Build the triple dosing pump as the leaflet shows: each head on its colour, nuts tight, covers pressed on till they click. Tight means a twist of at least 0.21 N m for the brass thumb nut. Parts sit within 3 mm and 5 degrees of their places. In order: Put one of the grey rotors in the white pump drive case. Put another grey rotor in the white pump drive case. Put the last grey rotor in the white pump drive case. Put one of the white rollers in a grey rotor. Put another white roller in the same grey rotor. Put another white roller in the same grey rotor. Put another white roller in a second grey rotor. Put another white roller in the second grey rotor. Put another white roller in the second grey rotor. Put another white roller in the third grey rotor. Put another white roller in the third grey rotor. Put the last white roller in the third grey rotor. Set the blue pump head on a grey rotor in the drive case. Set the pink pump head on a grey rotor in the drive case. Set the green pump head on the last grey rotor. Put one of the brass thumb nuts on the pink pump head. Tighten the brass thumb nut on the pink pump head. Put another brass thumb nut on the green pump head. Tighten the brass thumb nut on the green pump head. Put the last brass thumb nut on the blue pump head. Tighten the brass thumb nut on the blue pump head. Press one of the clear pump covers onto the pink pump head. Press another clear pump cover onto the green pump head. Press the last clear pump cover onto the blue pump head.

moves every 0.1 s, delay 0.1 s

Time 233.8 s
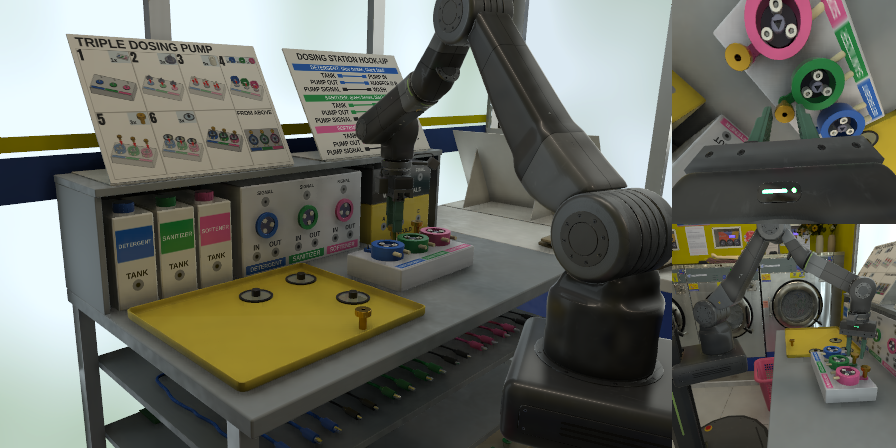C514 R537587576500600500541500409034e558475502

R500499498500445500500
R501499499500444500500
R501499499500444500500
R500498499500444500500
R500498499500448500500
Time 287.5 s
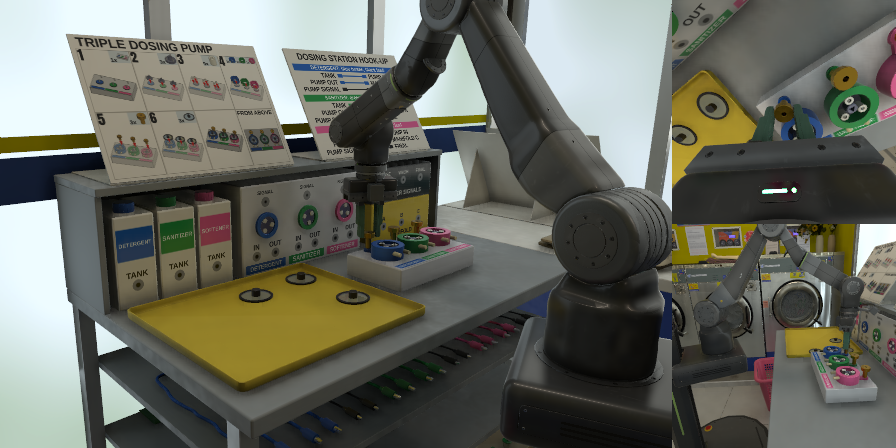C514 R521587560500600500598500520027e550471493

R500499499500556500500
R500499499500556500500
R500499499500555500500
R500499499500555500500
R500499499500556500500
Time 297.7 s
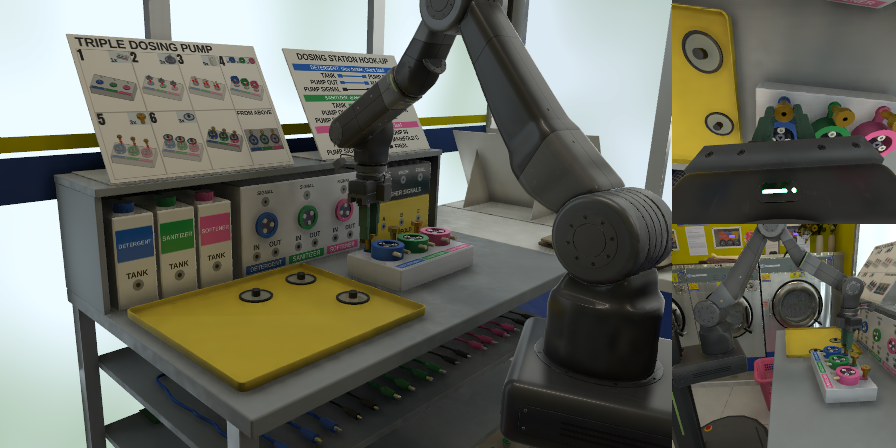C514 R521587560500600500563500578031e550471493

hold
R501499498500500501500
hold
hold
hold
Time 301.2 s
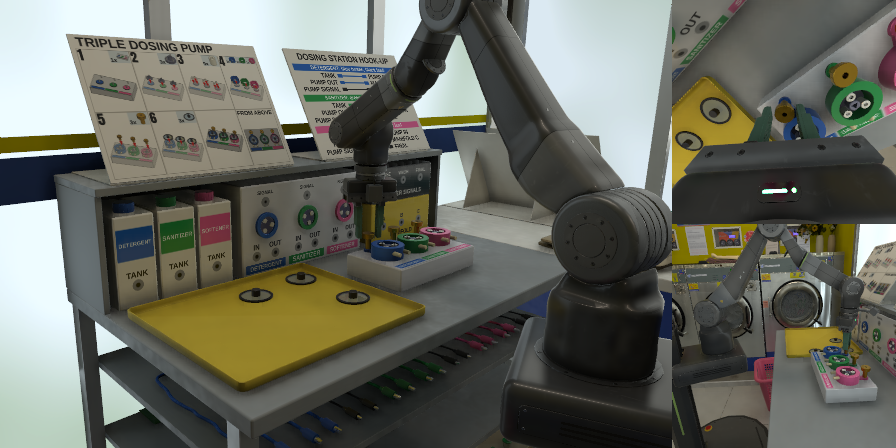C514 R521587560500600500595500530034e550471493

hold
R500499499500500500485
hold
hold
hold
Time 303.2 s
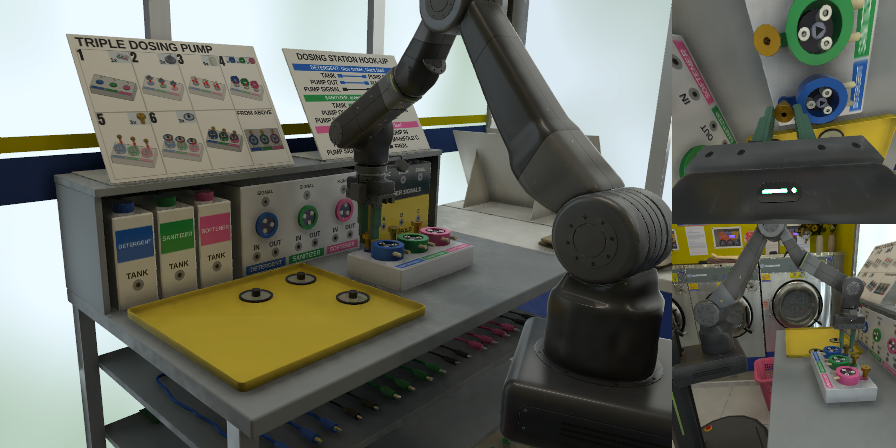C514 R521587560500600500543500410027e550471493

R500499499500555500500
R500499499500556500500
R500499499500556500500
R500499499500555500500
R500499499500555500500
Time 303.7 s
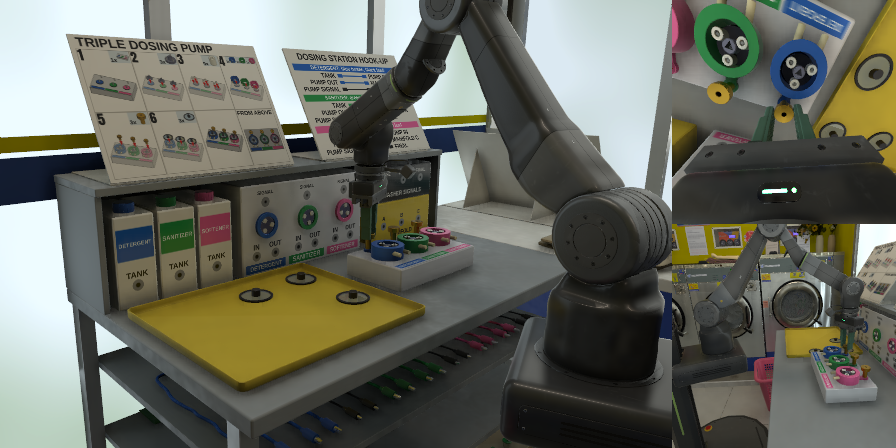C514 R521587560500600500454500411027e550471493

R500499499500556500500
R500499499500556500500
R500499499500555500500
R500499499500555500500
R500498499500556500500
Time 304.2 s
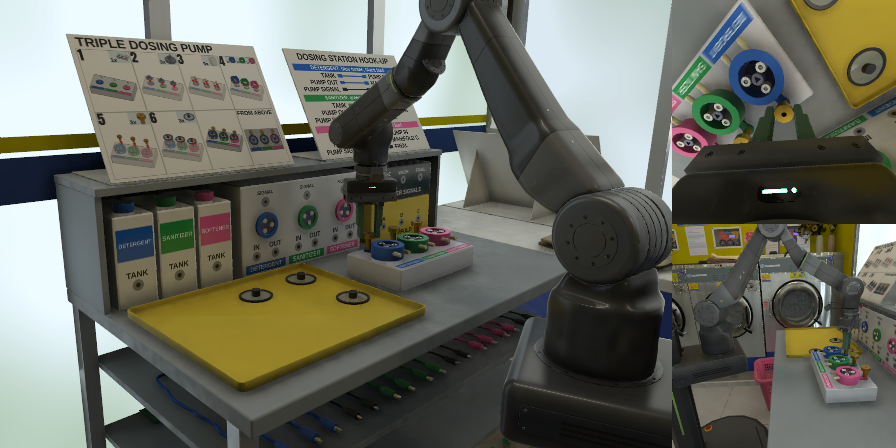C514 R521587560500600500400500493027e550471494

R500498499500556500500
R500498499500555500500
R500498499500555500500
R500499499500556500500
R500499499500553500500
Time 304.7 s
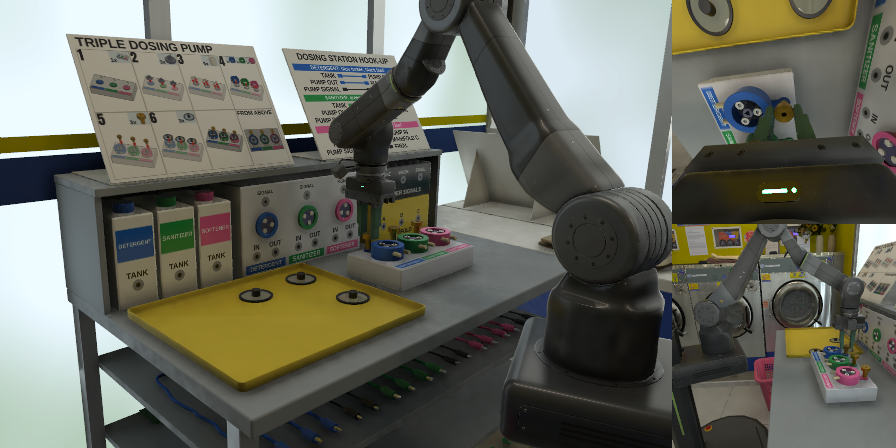C514 R521587560500600499450501586027e550471494

R500499499501534500500
R500499499501514500500
hold
hold
R501499499500508500500
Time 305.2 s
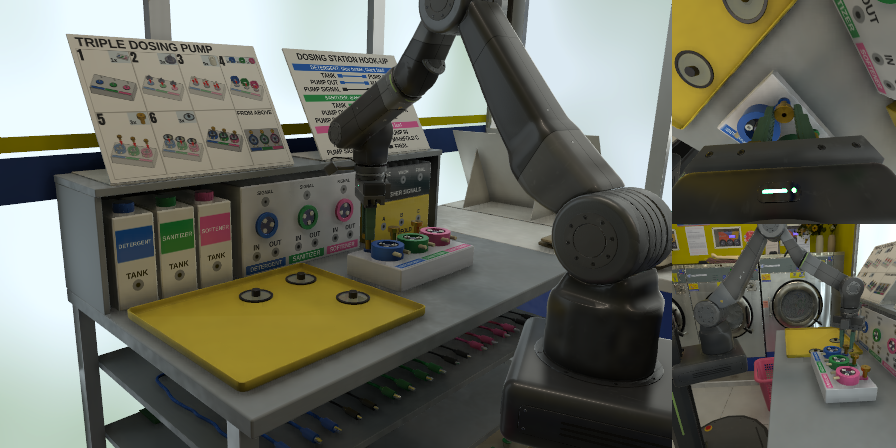C514 R521587560500600500488500599027e550471494

R501499499500514500500
R501499499500511500500
hold
hold
R500499499500508500500
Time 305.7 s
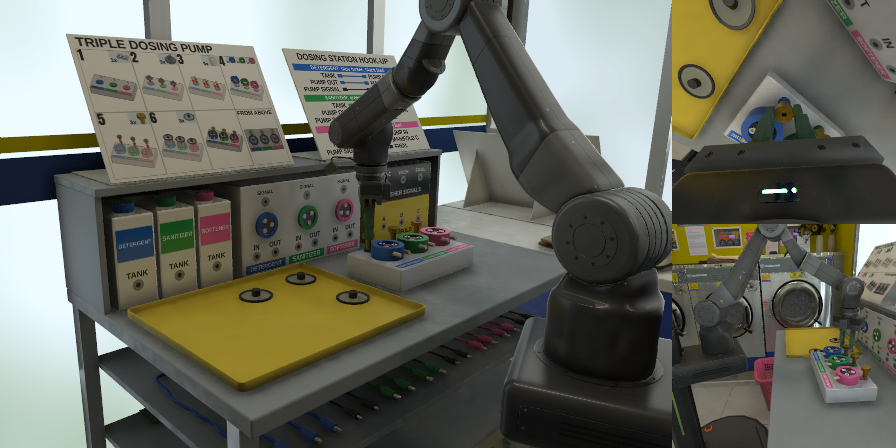C514 R521587560500600500501500600027e550471494

R500499499500515500500
R500499499500511500500
R501499499500505500500
hold
hold
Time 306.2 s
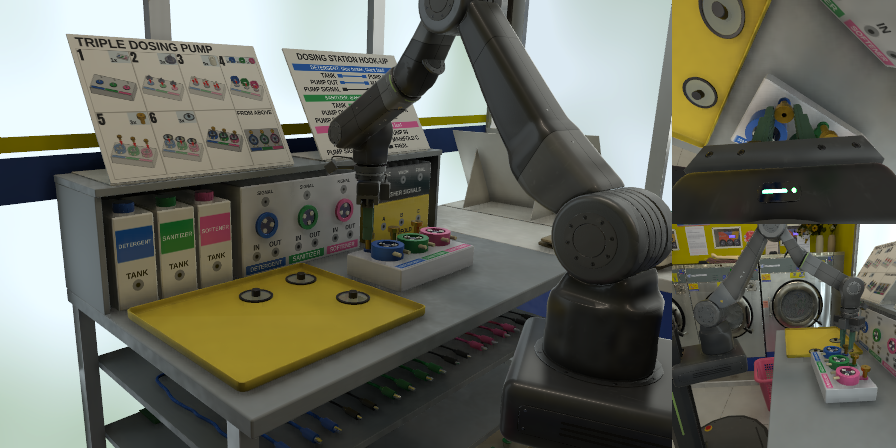C514 R521587560500600499514501599027e550471494

R501499498500502500514
R501499498500501500509
R501499498500501500500
hold
hold
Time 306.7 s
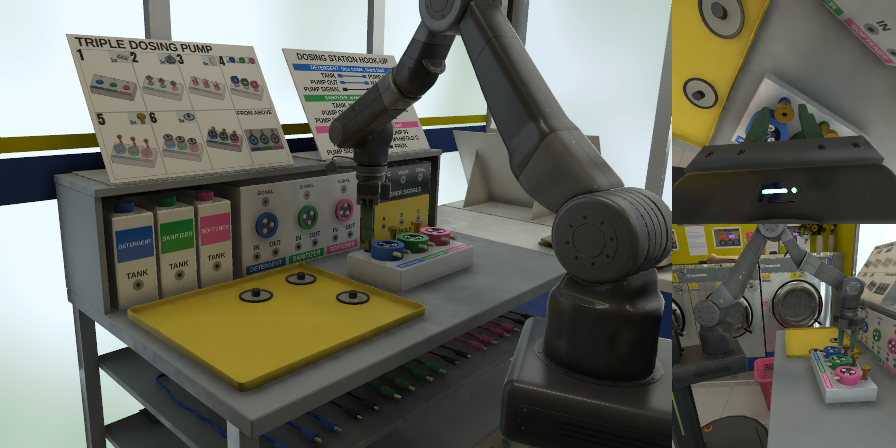C514 R521587560500600499516501599041e550471494

hold
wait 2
R500490499
R499482498500499500500
R493482494500495500500
R485490488500491500496
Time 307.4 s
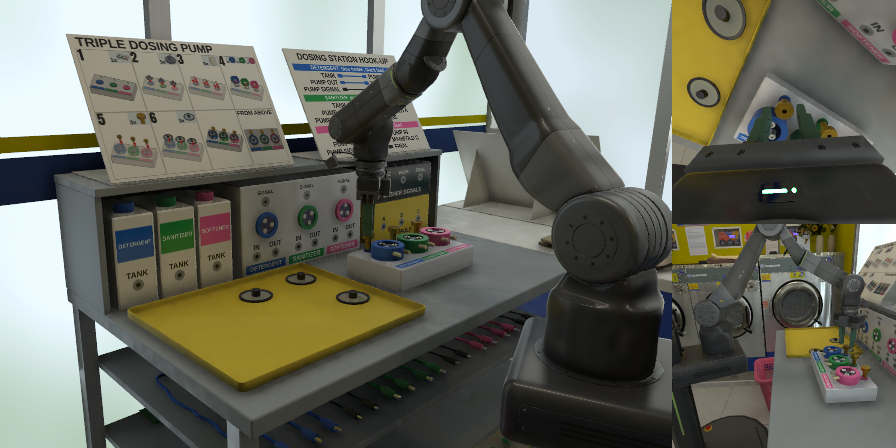C514 R521584560500600499515501599036e551470492

R473501480500487500500
R465509473500484500500
R460513469500482500500
R459513469500482500500
R458513469500482501500
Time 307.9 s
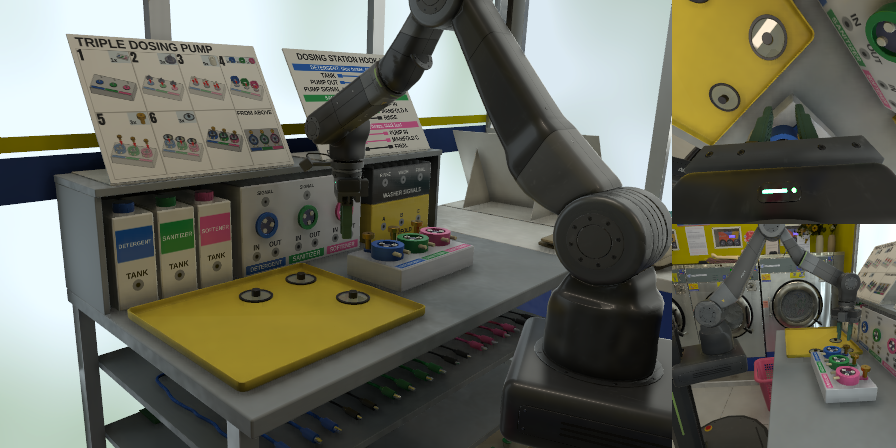C514 R504586548501600499487501599032e541471485

R458513469500483501500
R458514468500483500500
R458514468500482500500
R458514469500482501500
R459513470500483501500
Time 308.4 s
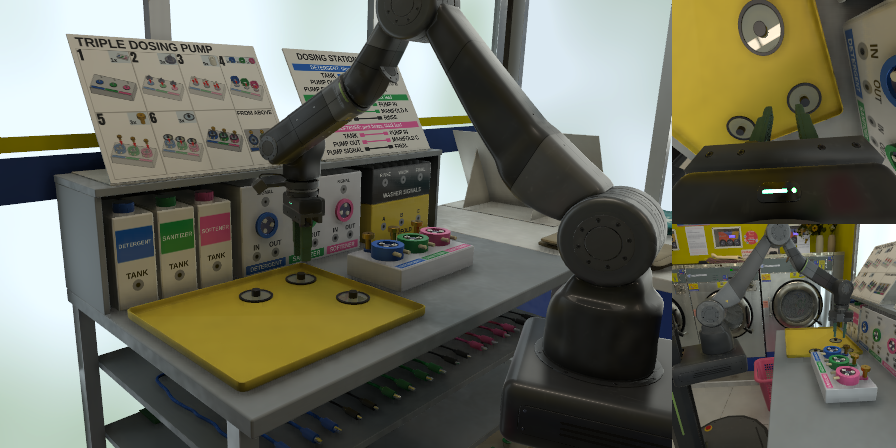C514 R483593533501600500459501591032e530475480

R464512472500483501500
R469510476500482501500
R478507483500482500500
R486504489500484500500
R494502495500490501500
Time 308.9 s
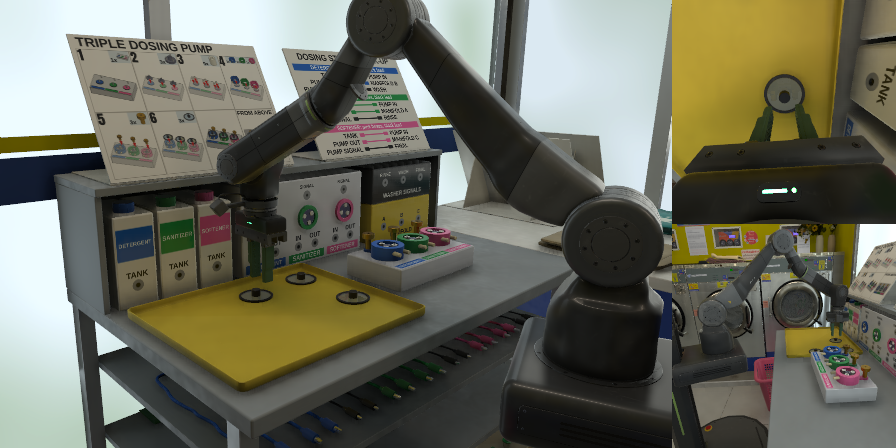C514 R464599520501600500429501571032e519483473

hold
hold
hold
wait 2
R501499501
hold
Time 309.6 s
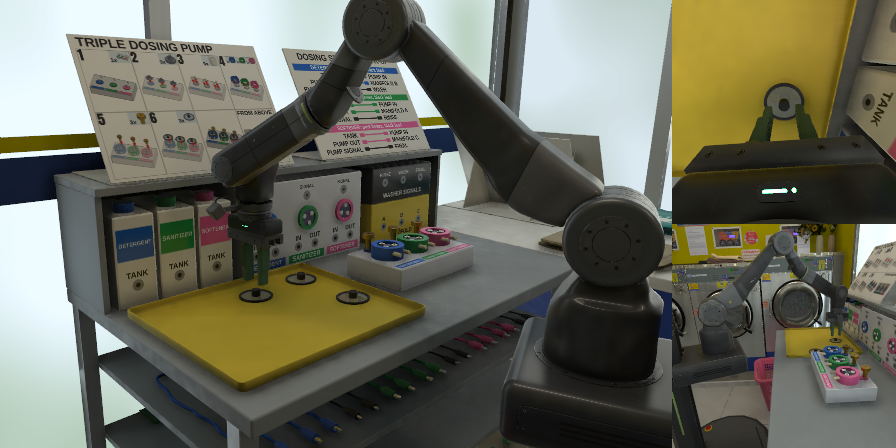C514 R463600519500600500425500566032e519483473

hold
hold
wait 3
R500506499
R500513499
R501515499
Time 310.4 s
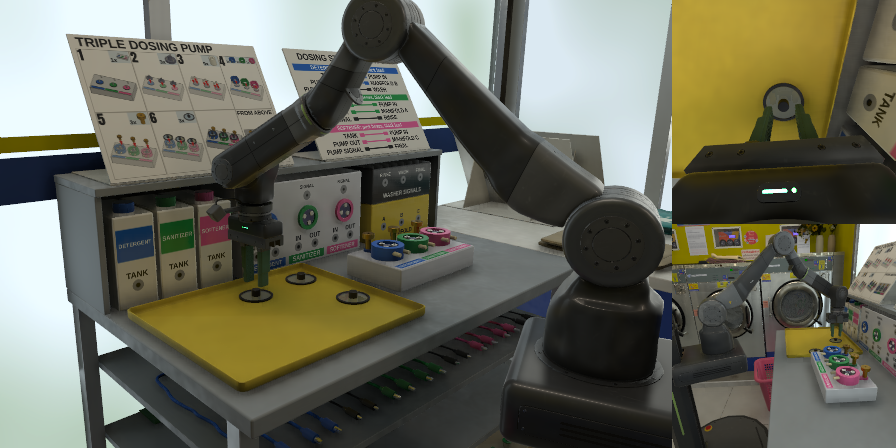C514 R463601519500600500425500566032e518483473

R502512499
R501507499
R500502499500500500500
hold
R501499500500500500476
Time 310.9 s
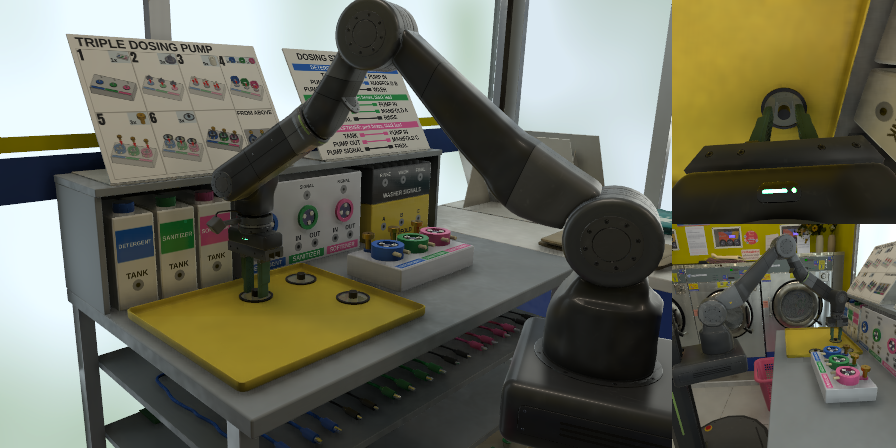C514 R463606519500600500425500566032e516486474

R501499500
hold
hold
hold
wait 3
R501490500
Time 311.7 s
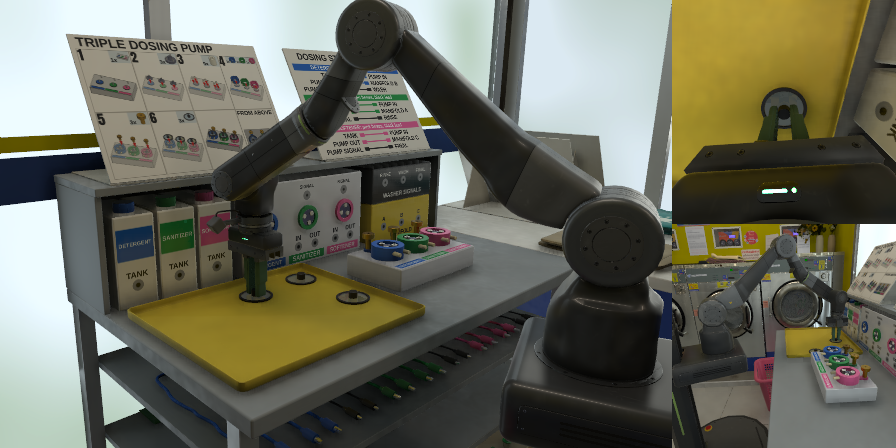C514 R463606519500600500425500566016e516486474

R502480500500499500500
R508471504500494500500
R517469510500489500500
R529474519500486500500
R539481525500484499500
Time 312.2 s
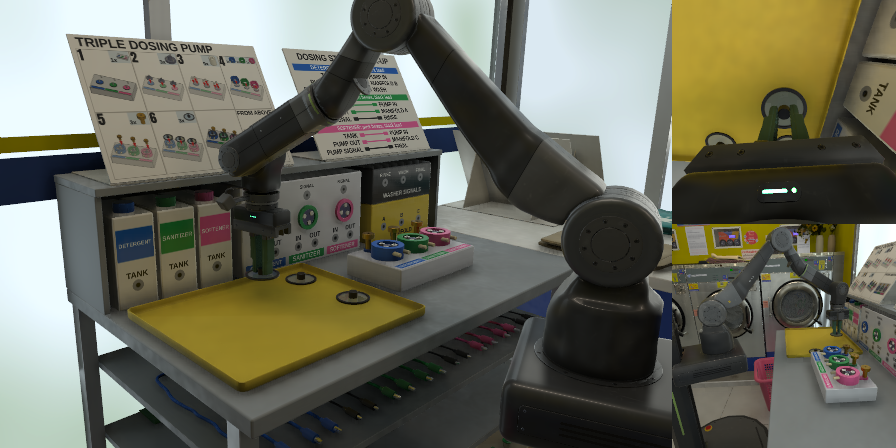C514 R470593524500600500417500555016e524478474

R544486528500483500500
R545487528500483500500
R545487528500483500500
R545486528501483499500
R545486529501483499500
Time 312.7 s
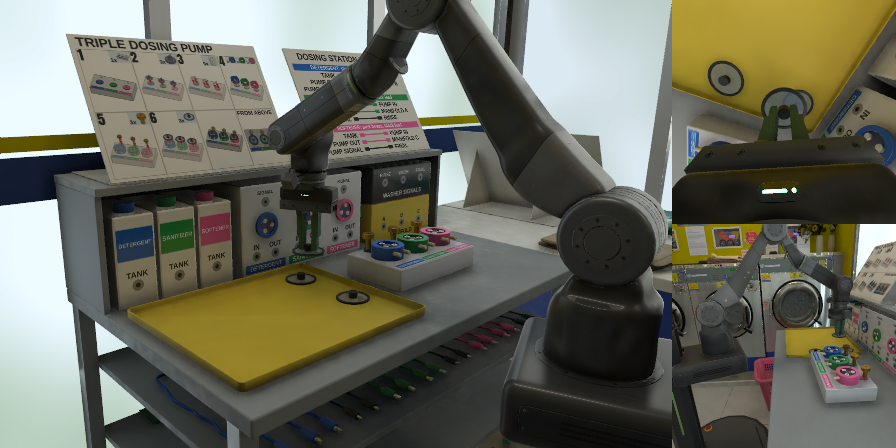C514 R491587537500600500404500530016e535472480

R544486529500483499500
R545487528500483500500
R544487528500483500500
R545487528500483500500
R544487528501484499500
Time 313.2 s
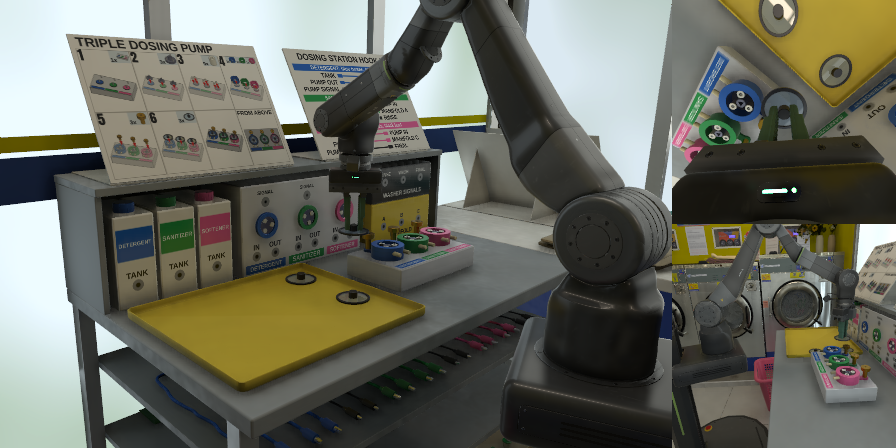C514 R515580553500600500400500498016e549467486

R544486528501484499500
R544487528500483500500
R545489528500483500500
R545492528501483500500
R545497528501483499500
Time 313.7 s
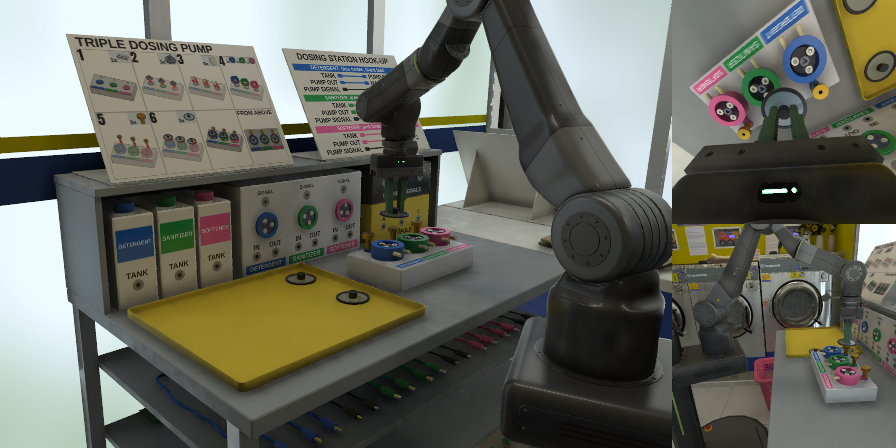C514 R541574570500600500406500465016e562466494

R544502528500483499500
R539509524500483500500
R532514519501483500500
R521513512501483500500
R512510507500484499500
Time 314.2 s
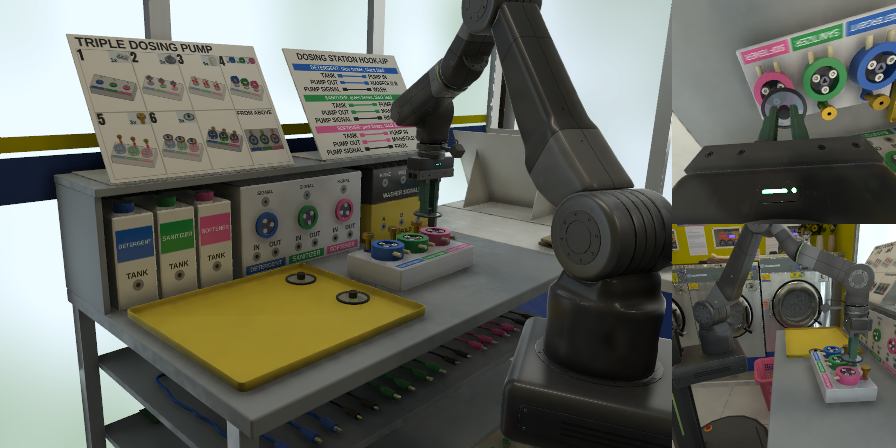C514 R558578582500600500420500440016e569470502

R505505502500490499500
R502501500501497500500
R501499499
hold
hold
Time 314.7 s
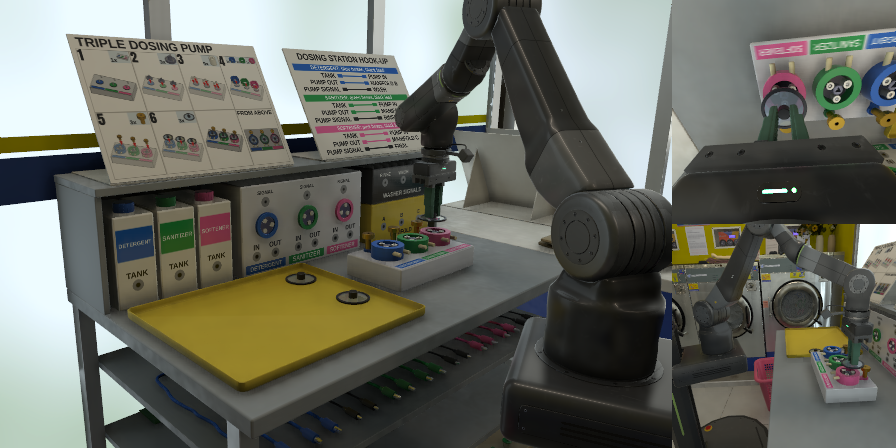C514 R561580583500600501428501431016e570472505

hold
hold
hold
hold
hold
R500499498
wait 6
R504502495
R506506492
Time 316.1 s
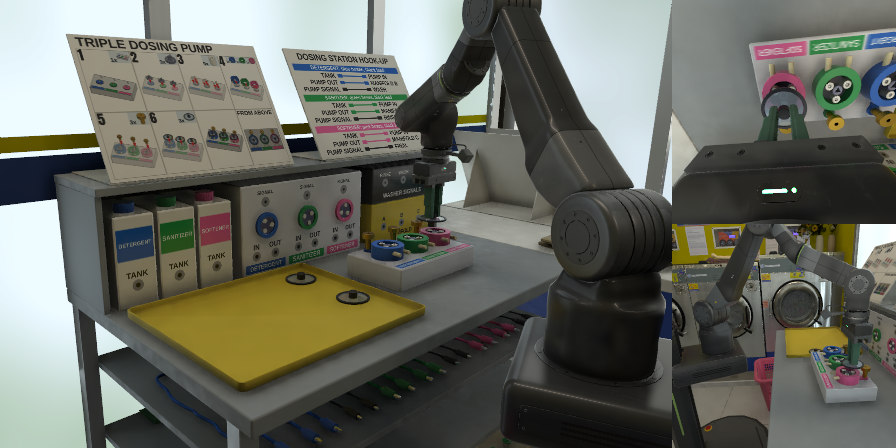C514 R561581583500600500428500431016e570472505

R506507492
R503507495499499500500
R502508498
R501509499500500500500
R500508499
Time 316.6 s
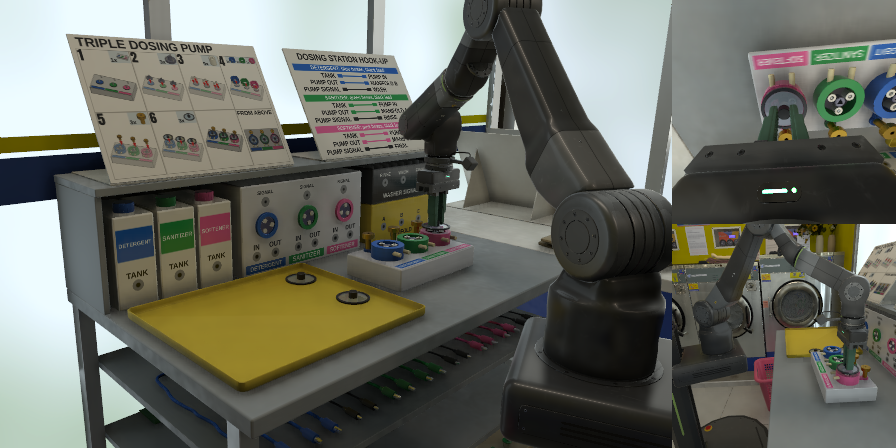C514 R563585581500600499429500430016e570472505

R500505499
R501504498
R501504498
hold
R501505498
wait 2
R501502498
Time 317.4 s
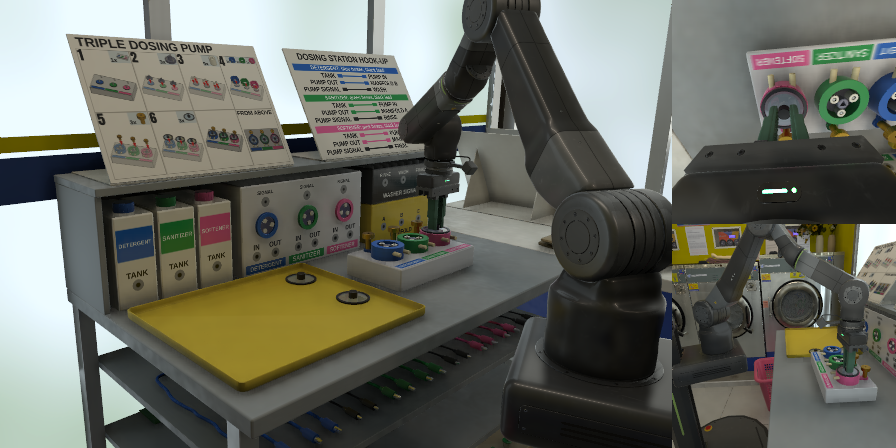C514 R562587581500600500428500430016e570473506

R501499498
R501498498
R501497498
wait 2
R501498498
R501498498500500500515
R501499498500500500510
hold
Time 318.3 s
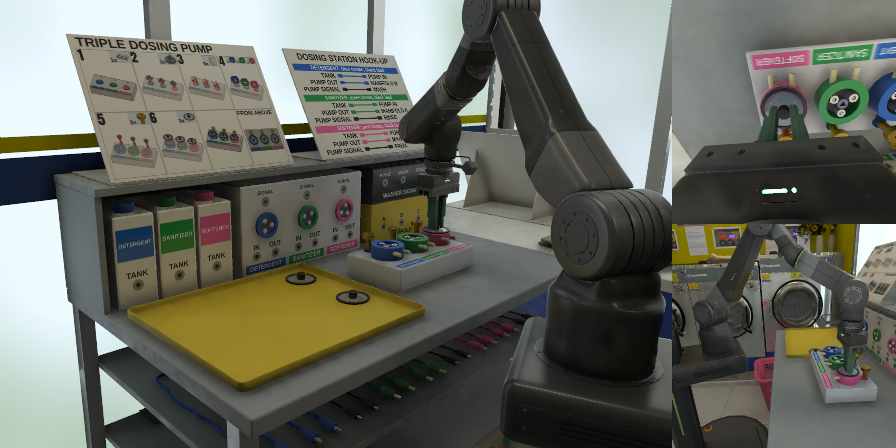C514 R562587581500600500428500430016e570473506

hold
hold
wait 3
R500489499
R499479498
R496470493
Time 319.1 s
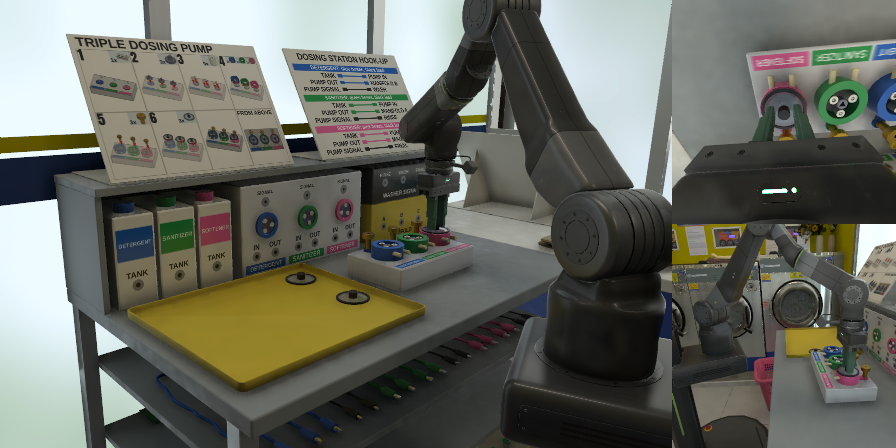C514 R562584581500600500428500430026e570471504

R490469486500500500506
R481478475
R473491465
R468501459
R466506457500501500500
